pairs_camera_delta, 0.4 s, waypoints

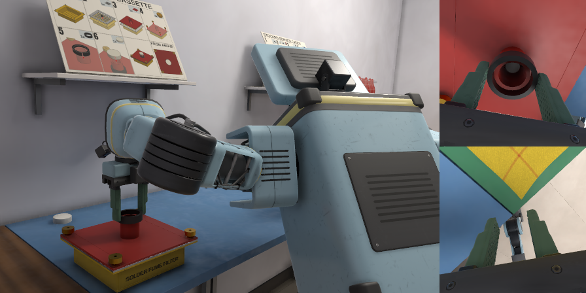R 386 142 1306, -3 99 15, 96 -1 26, 35. L -208 151 834, -4 99 15, 67 -9 74, 57. Base. Camera 410, 4 -99 -15

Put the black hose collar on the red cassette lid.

R: position x=+0 y=+0 z=+0 | L: position x=+0 y=+4 z=+1 grip=-3 | base forward=+0 left=+0 turn_left=+0.0
